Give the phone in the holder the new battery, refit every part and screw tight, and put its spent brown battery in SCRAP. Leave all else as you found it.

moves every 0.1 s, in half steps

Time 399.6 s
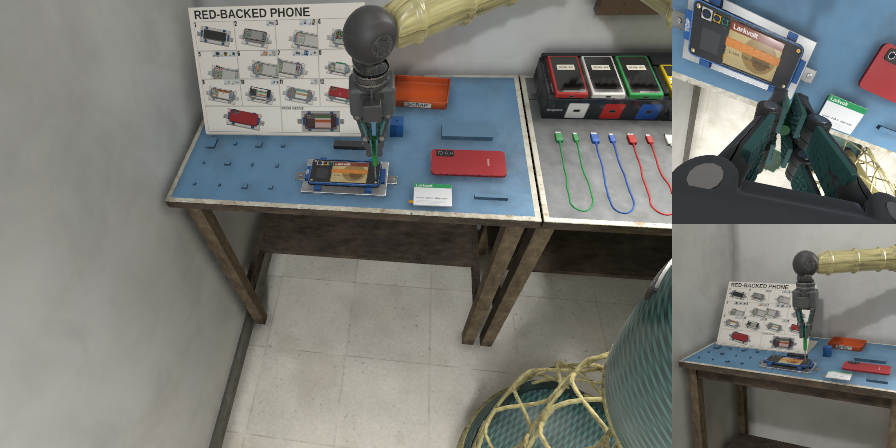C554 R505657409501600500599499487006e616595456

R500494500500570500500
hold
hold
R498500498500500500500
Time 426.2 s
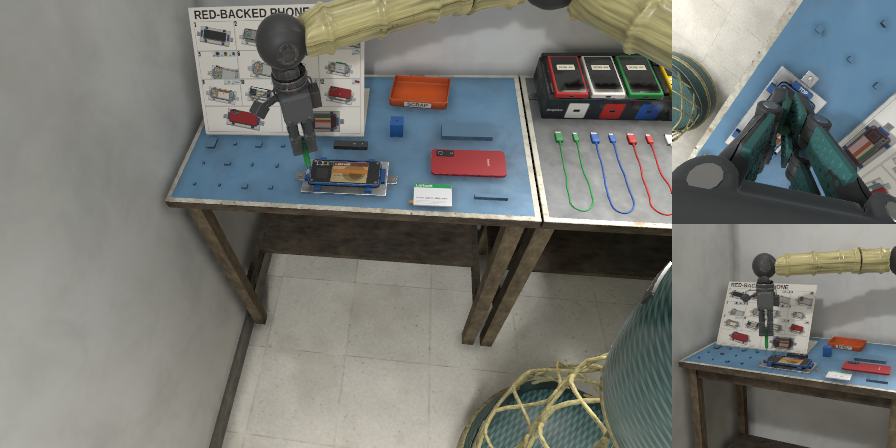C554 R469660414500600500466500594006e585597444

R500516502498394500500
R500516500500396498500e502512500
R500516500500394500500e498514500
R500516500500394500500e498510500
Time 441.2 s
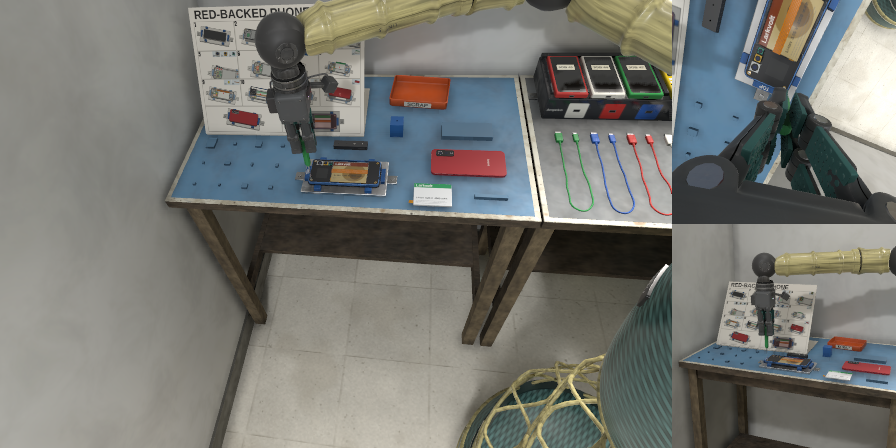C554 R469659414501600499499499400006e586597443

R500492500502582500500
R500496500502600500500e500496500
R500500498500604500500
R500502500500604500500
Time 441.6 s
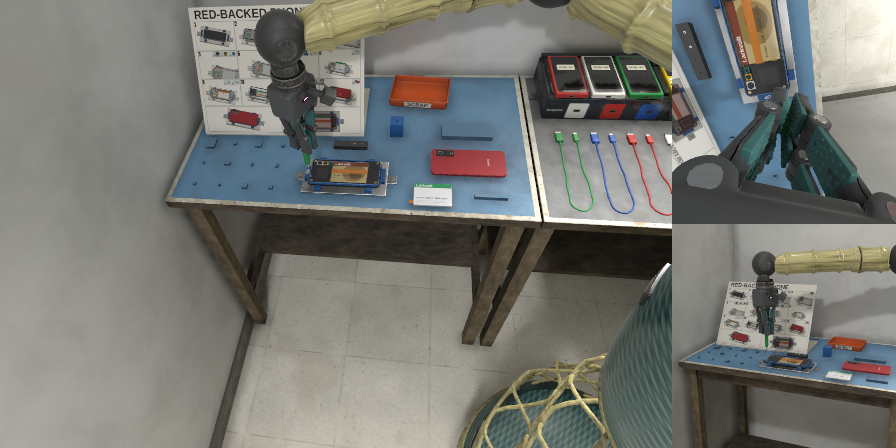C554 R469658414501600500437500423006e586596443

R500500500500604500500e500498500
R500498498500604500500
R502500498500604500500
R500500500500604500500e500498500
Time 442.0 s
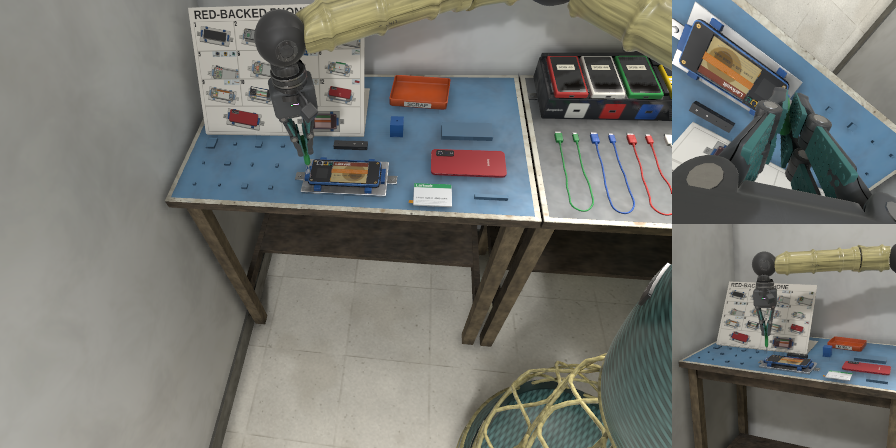C554 R469658414501600499401501489006e586595443

R500500500500604500500
R500500500500604500500
R500498500502604500500e500496500
R500500498502604500500
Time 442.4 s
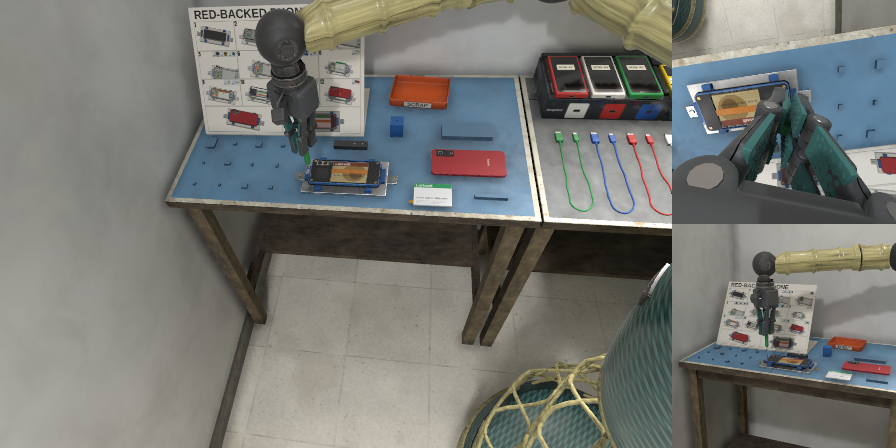C554 R469658414501600500421501561006e586594443

R500500498500604500500
R500500500500604500500
R500500500500604500500e500498500
R500500498500604500500
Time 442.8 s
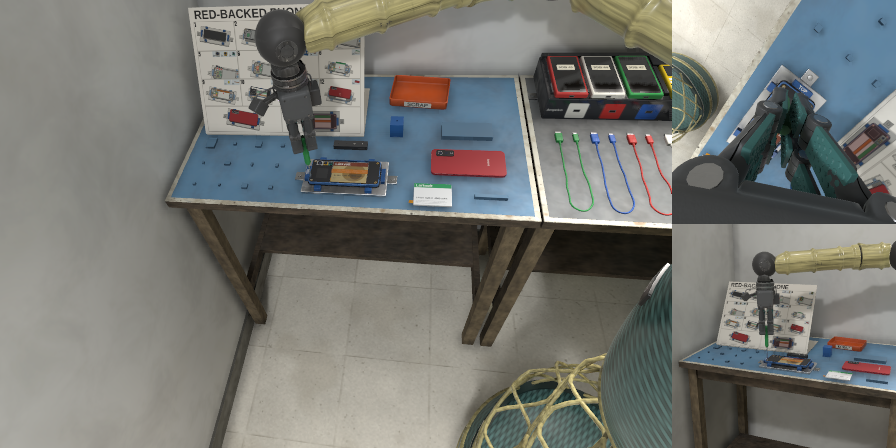C554 R469659414501600500477501597006e586593443

R500500500502604500500
R500498500502606500500
R500498498500604500500e500498500
R500500498500604500500
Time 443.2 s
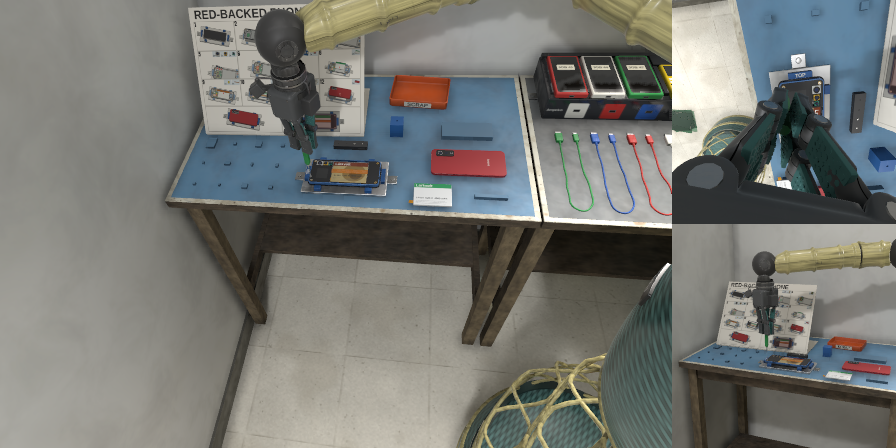C554 R469658414500600500552500586006e586591443

R500502500500604500500
R500496500500606500500
R500494500500606500500e496490498
R500492500502604500500
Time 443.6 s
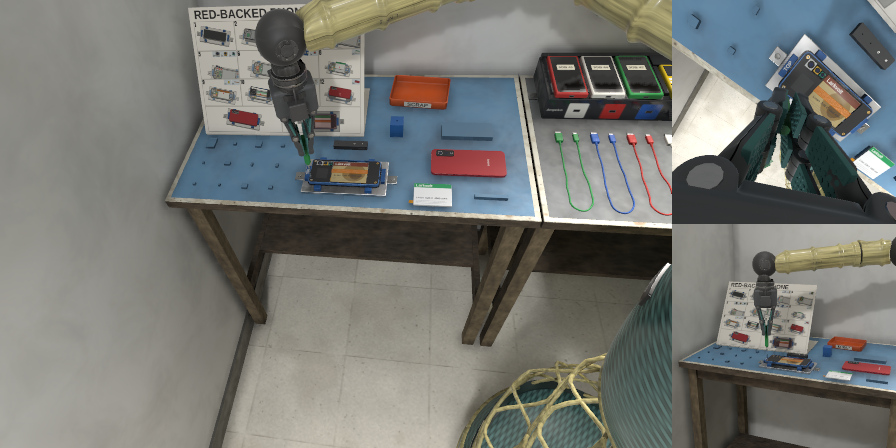C554 R469658414501600499597500525006e585589443

R500492500502604500500e496490498
R500490498500604500500e496488498
R500492498500584500500e496492498
R500496500500546500500
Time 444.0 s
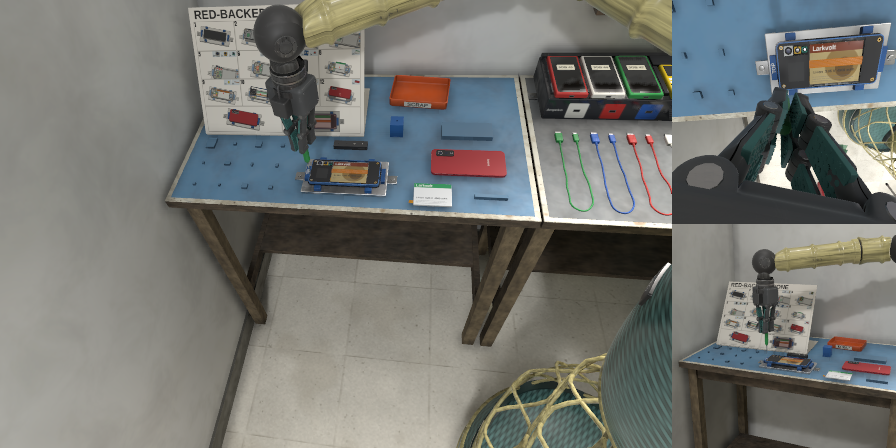C554 R469656414501600500585499447006e585587443

hold
hold
hold
R500510498
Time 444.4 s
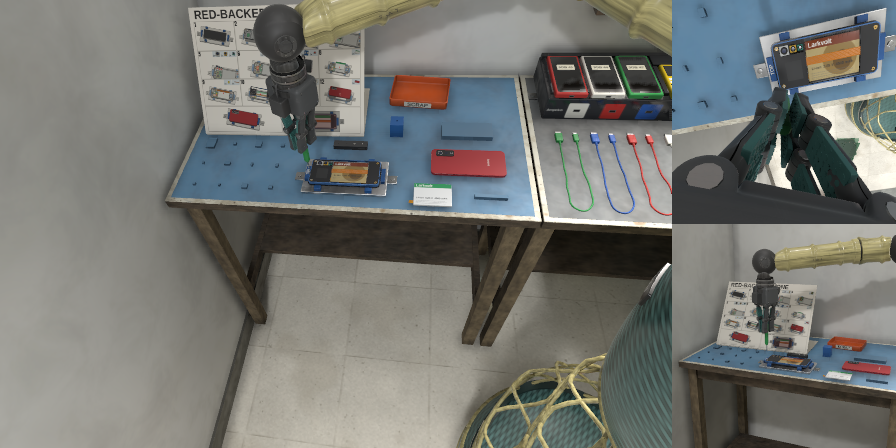C554 R469656414501600500581499442006e585587443

R500520498
R498524498
R498520500500492500500
R500516500500456500500
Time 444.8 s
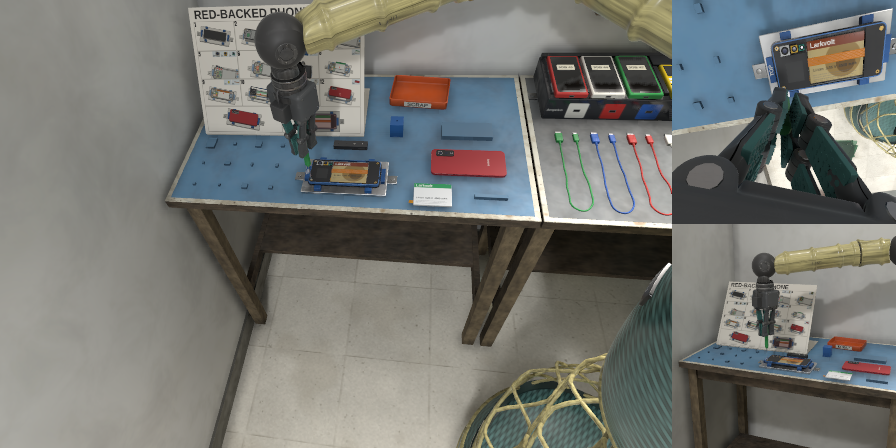C554 R469659414501600500583499444006e585588442

R500516500500418500500
R500516500498400500500e500516502
R500516500498394500500e498520502
R500516500498394500500e500518502
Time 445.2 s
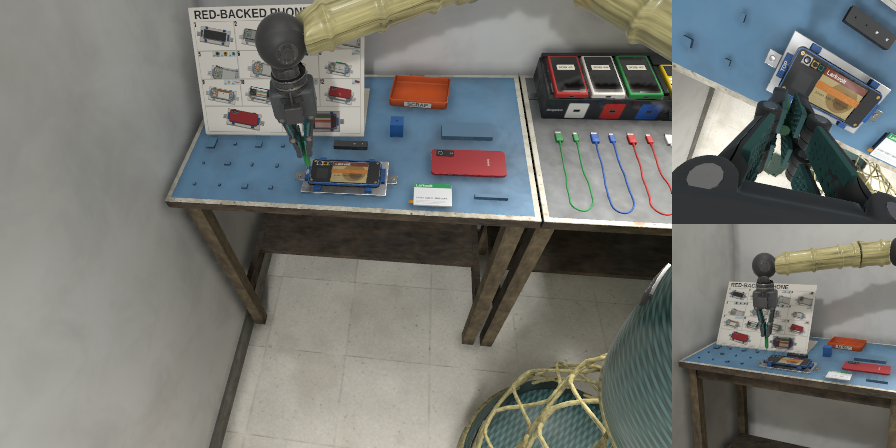C554 R469659414501600500599499517006e585590443

R500516500498394500500e500516502
R500516500498394500500e498520502
R500516500500394500500e500516502
R500516500498394500500e502514502
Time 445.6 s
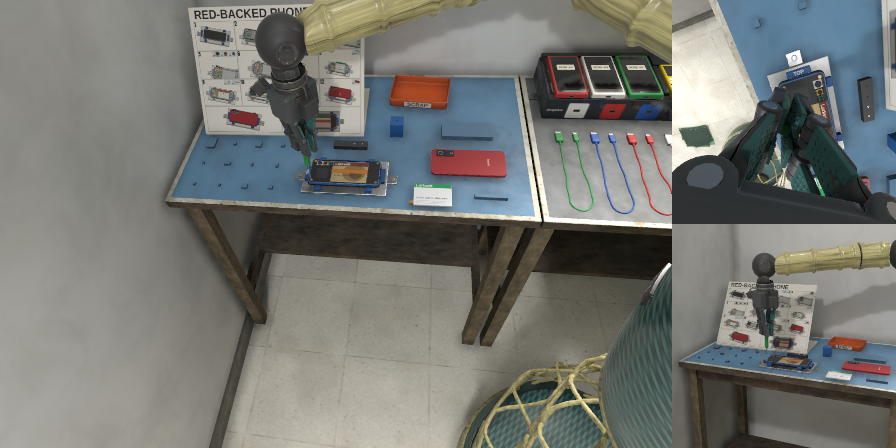C554 R469659414500600500559500581006e585592443

R500516500498394500500e502514502
R500516500498394500500e502516502
R500516500500394500500e502516502
R500516500500394500500e502514502
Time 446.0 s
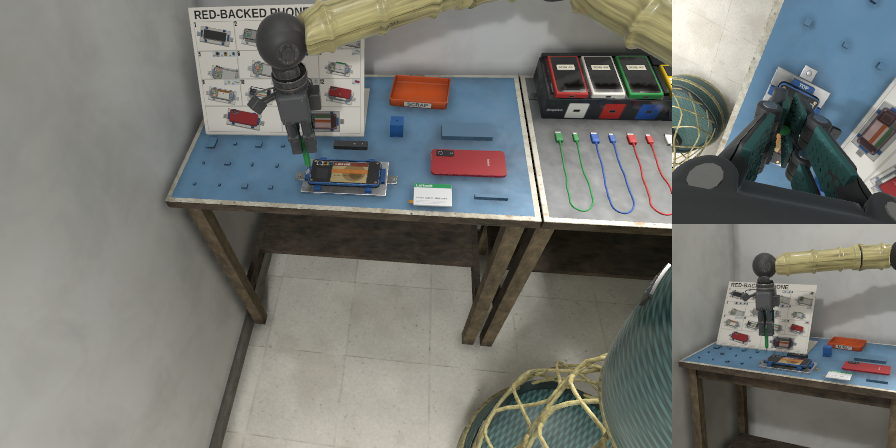C554 R469659414500600500486500599006e585593443

R498516500498392498500e500512500
R498516500498392498500e500512500
R500516500500394500500e502516502
R500516500498394500500
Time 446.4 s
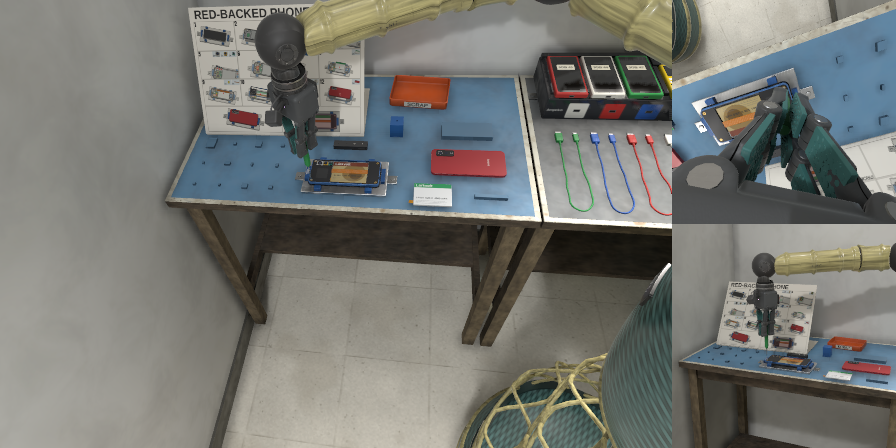C554 R469659414501600500426500568006e585594443

R500516502498396500500
R500516500498396500500
R500516500500394500500
R500516500500394500500e496514500
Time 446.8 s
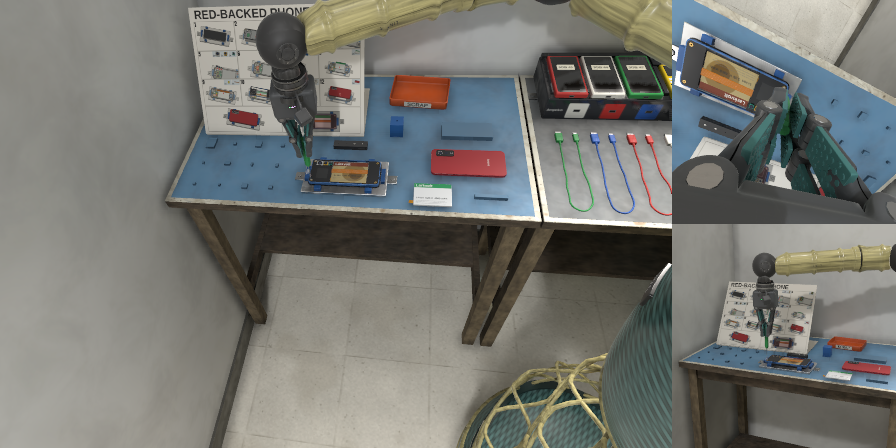C554 R469659414500600500401500487006e585595443

R498516500500394498500e500518500
R500516500500394498500
R500516500498394500500
R500516502498394500500
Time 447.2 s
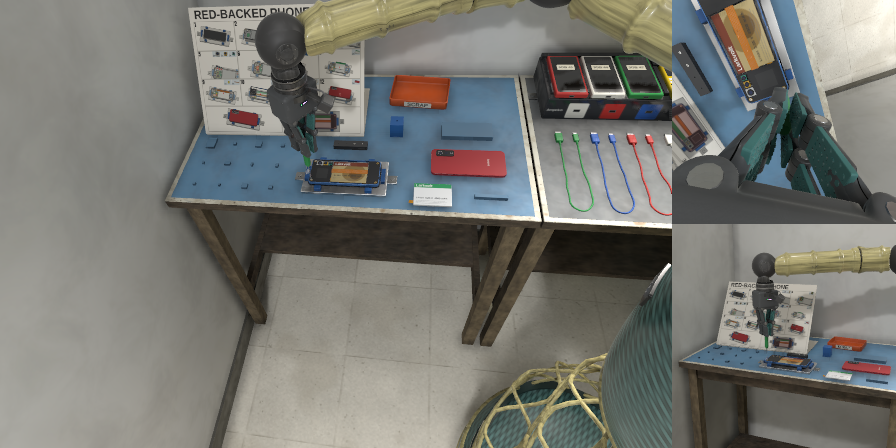C554 R469659414500600500438500422006e585596443

R500516502498396500500e498512500
R500516500500394500500e500516502
R500510500500412500500
R500500500500454500500
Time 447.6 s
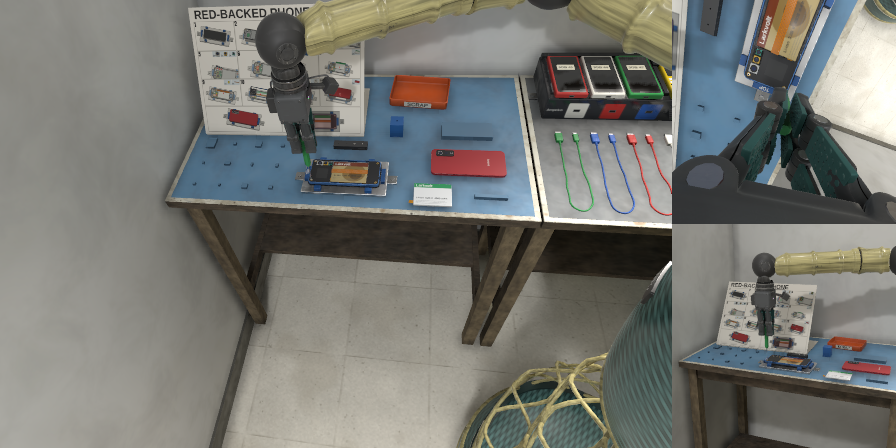C554 R469659414501600500499500400006e585597444

R500492500500506500500
R500492500500558500500
R500494500500590500500
R500498500500602500500e502496500
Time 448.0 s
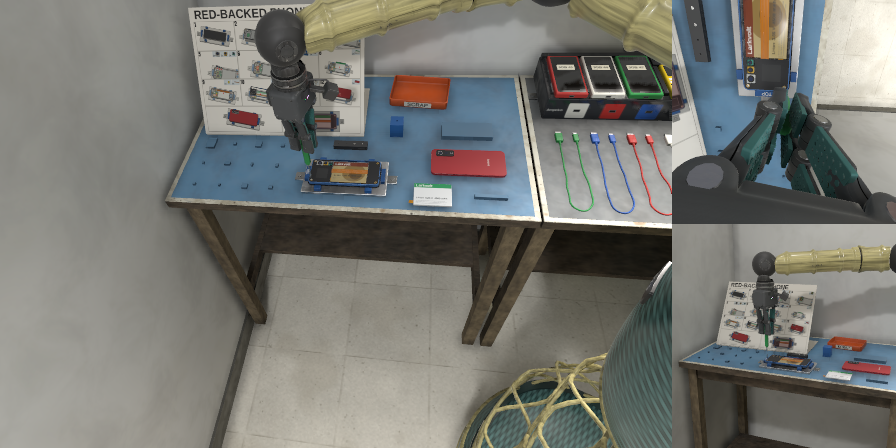C554 R469658414501600500455500411006e586595444

R500500500500604500500
R500500500500604500500e500500500
R500496498500604500500
R500500498500604500500
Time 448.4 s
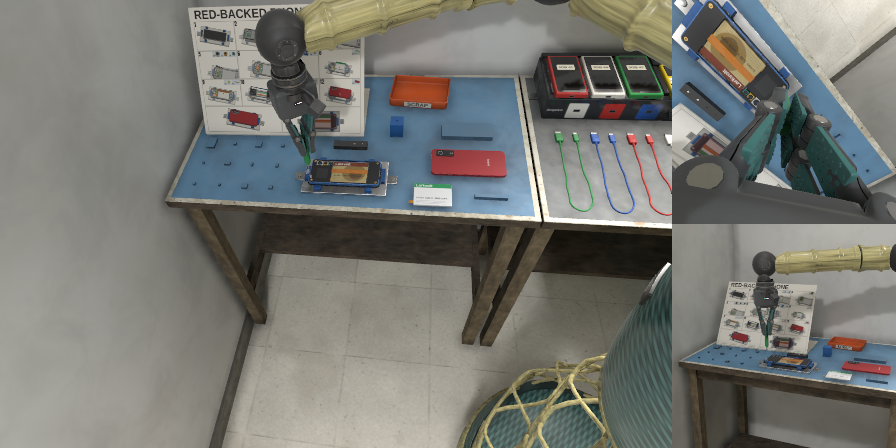C554 R469658414501600499409500459006e586595444

R500500500502604500500
R500500500500604500500e500498500
R500500498500602500500
R500500500500604500500
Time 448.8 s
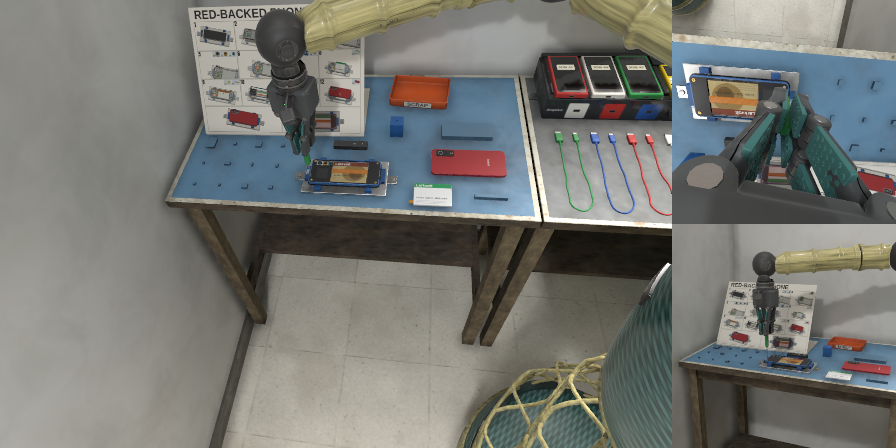C554 R469658414501600499409501542006e586594443

R500498500500604500500e500496500
R500500500500604500500
R500500500502604500500
R500500500502606500500e496492498
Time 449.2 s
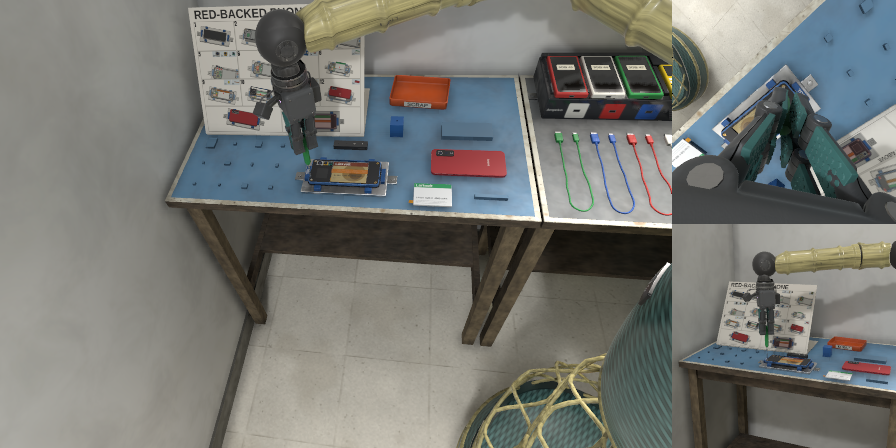C554 R469658415500600500465500594006e586592443

R500498498500604500500
R500500498500604500500
R500498500500604500500e500496500
R500500498500604500500
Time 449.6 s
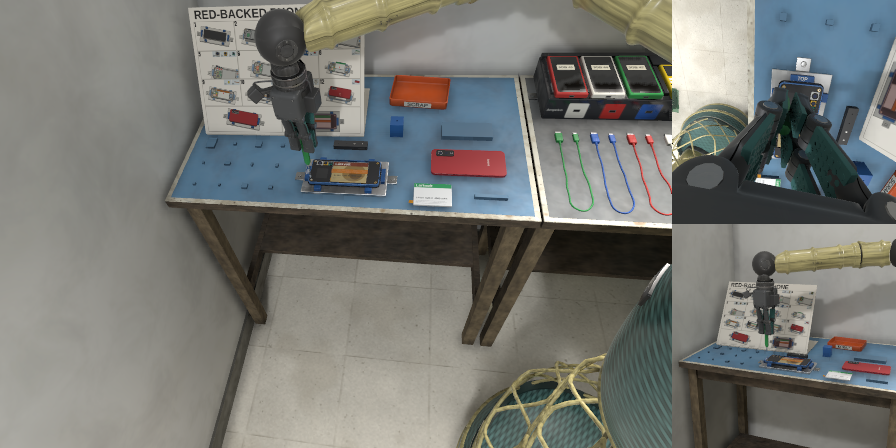C554 R469658414501600499541500591006e585591443

R500500500500604500500
R500500500502604500500
R500498500502604500500e496492498
R500496498500604500500
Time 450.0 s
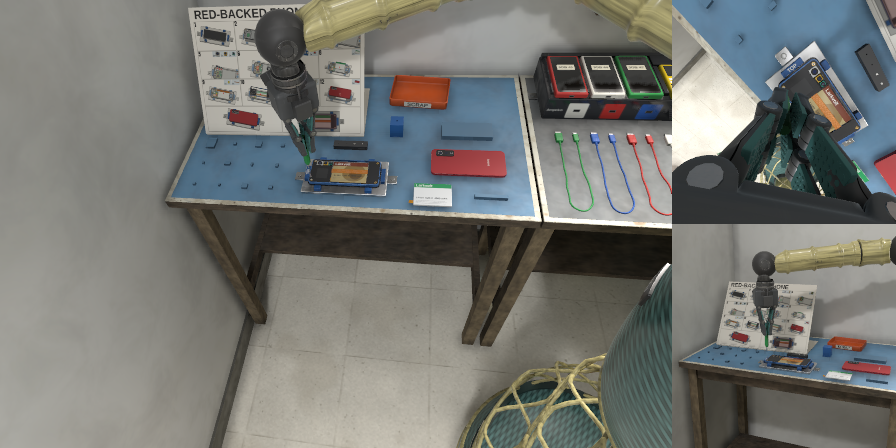C554 R469658414500600500589500546006e585589443

R500496498500604500500
R500492500500604500500e498488498
R500490500500604500500e496490498
R500490500500602500500e498488498
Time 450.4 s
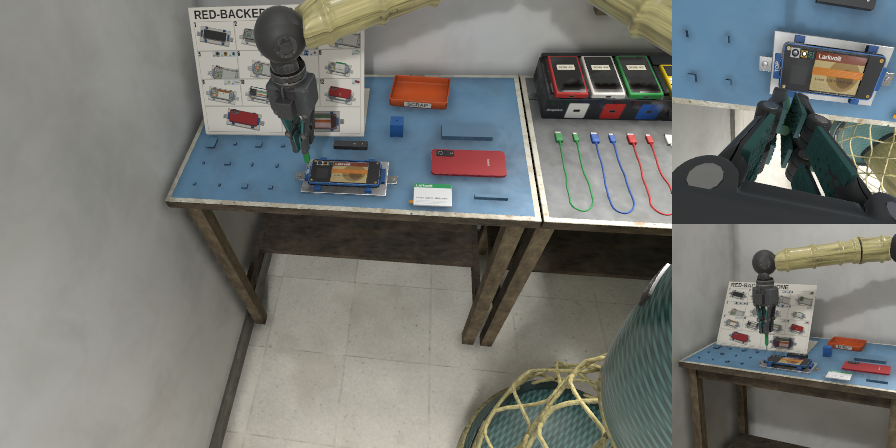C554 R469657414501600499592499462006e585586442

R500494498500570500500e498488498
R500498498500528500500
hold
hold
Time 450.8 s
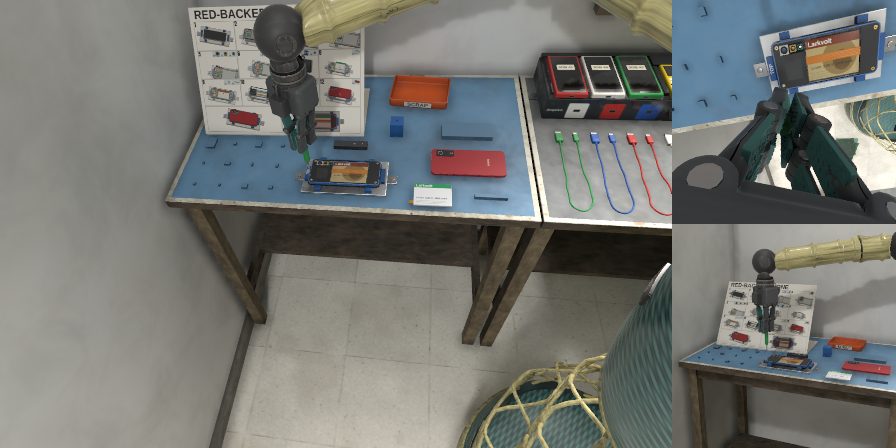C554 R469656414501600499582499442006e585585442

R500510500
R498520500
R498524500
R500522500500494500500
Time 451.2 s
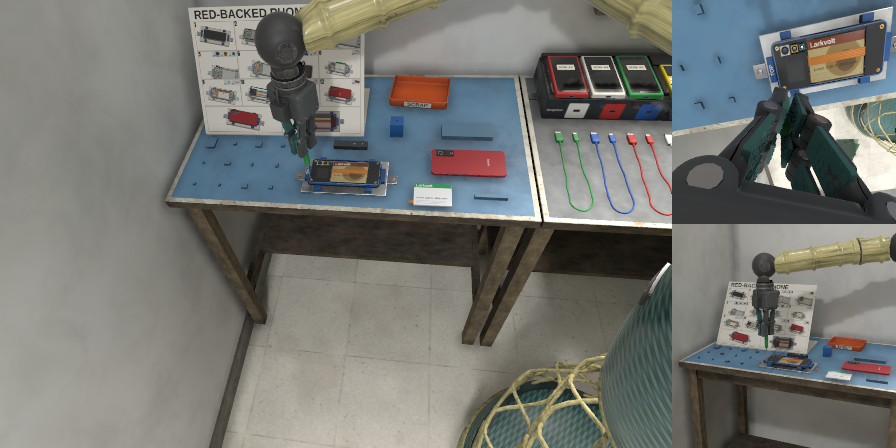C554 R468659414501600499582499443006e585586442

R500516498500458500500
R500516500500420500500e498520502
R500516500500402498500e500520502
R500516500498398500500e504520504
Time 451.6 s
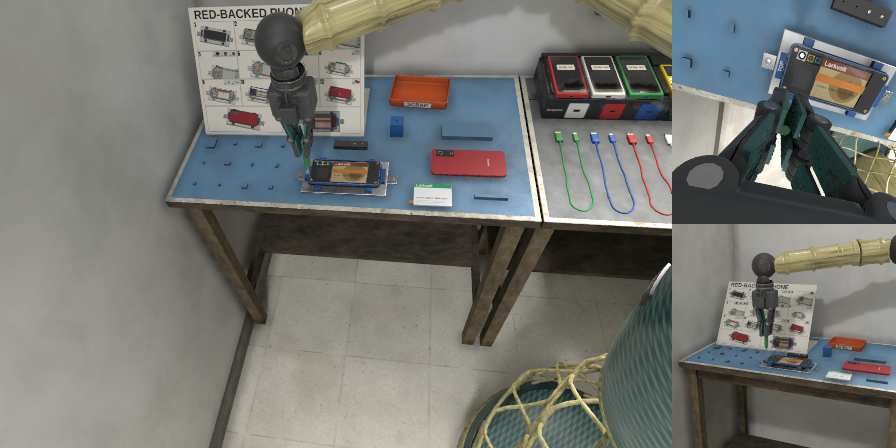C554 R468659414501600500600499496006e585588442

R500516500500396500500e500516502
R500516500500396500500e500518502
R500516502500398500500e500516502
R500516502498398500500e500514502
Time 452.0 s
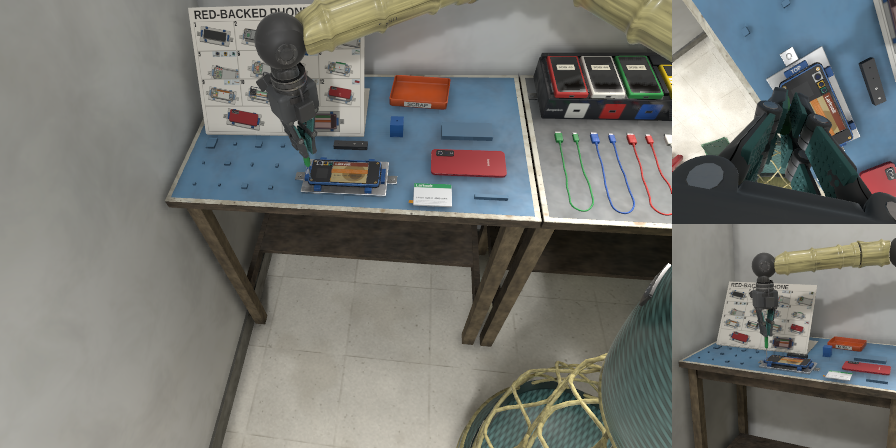C554 R469659414501600500575500566006e585590443

R500516502498398500500e500516502
R500516502500396500500e500518502
R500516500500396500500
R500514500500396500500
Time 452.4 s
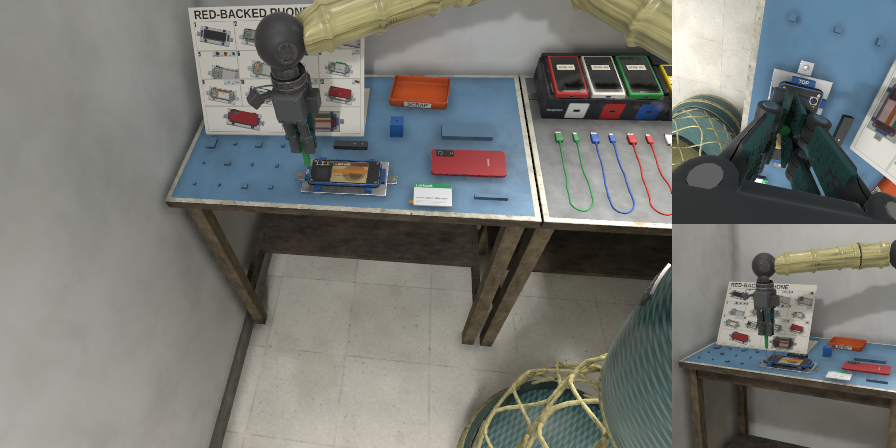C554 R469659414501600500509500600006e585592443

R500512502498398500500
R500510502498398500500
R500510500500396500500e502514502
R500510500500396500500e502518502
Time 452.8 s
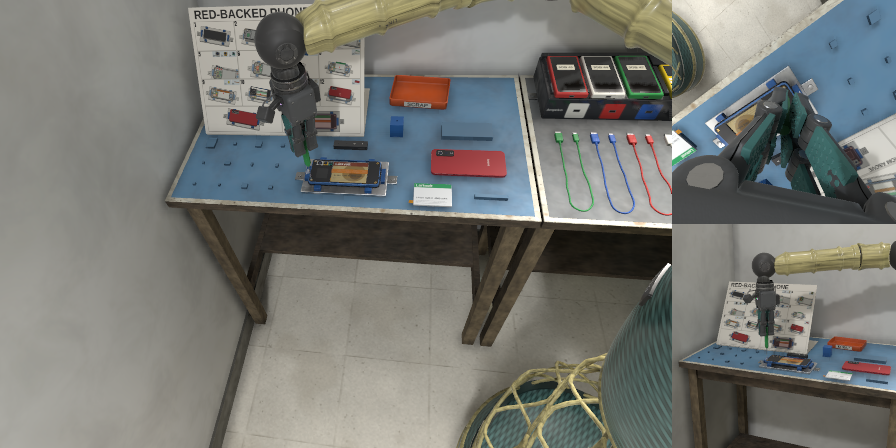C554 R469659414501600500438500579006e585593443

R500510500498396500500
R500510500498398500500
R500498500500424500500
R500482500500464500500
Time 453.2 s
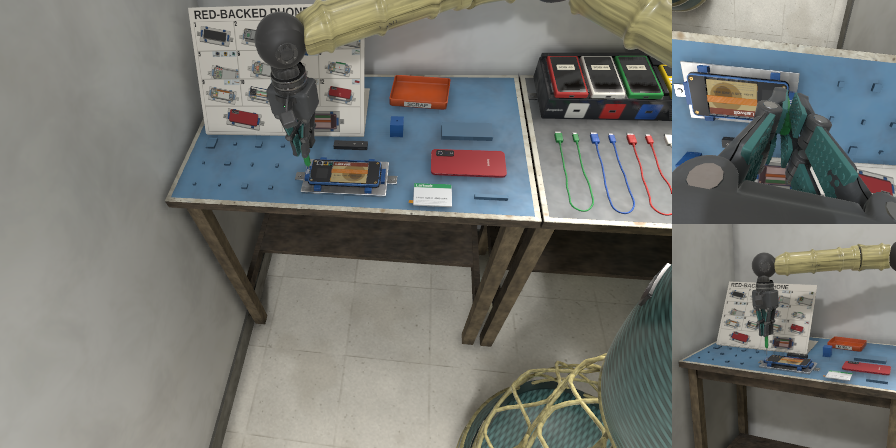C554 R469659414501600500404501529006e585594443

R500476500
R500484500
hold
R500500500
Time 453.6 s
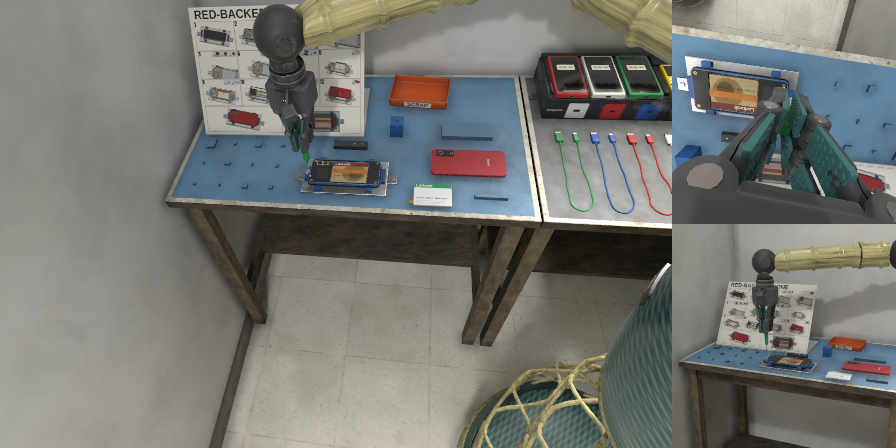C554 R468656414501600500404501528006e585592443

hold
hold
hold
R507496511500516500500
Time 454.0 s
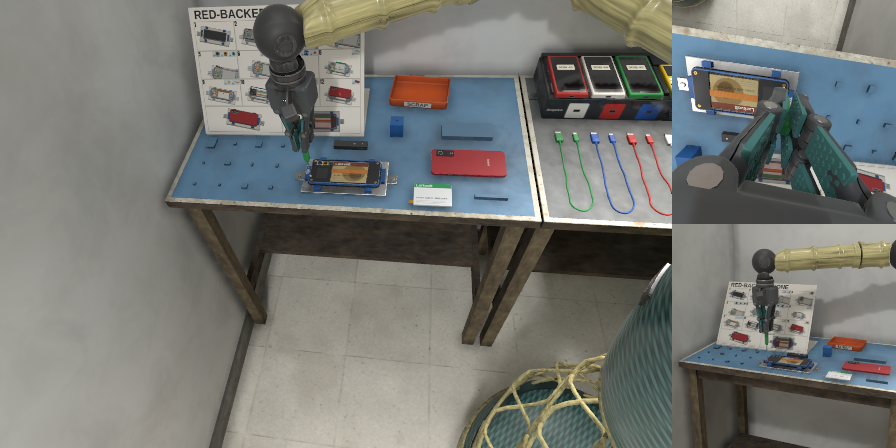C554 R469656414501600500404501528006e586592443

R516494528500534500500
R532498549500554500500e540502522
R544506568500572500500e554508529
R553510581500582500500
